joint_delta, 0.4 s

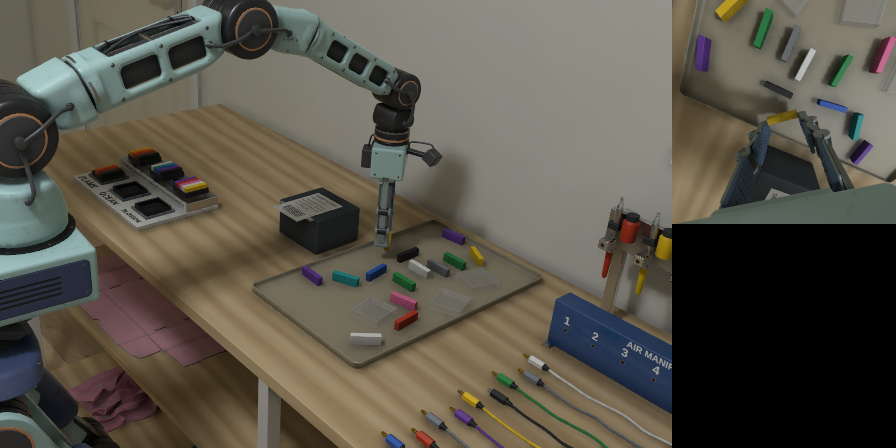R joints -1 68 0 52 0 60 -134, 700 15 820, 1 0 -100, -71 -71 -1, 49. Torso joints 368. Base. Camera -224 -1047 1533, 54 71 -45, 81 -58 6

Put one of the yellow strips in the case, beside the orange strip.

R476416497546501542558495
